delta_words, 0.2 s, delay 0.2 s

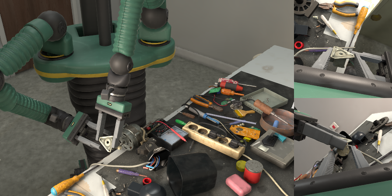R -158 711 874, 82 -1 -57, -48 51 -71, 45. L -138 688 843, -21 93 -31, -83 0 55, 57. Camera 796, 0 53 85, 100 1 0

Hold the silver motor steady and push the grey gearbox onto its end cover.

R right 32 near 21 tipaway 0 L right 0 close 10
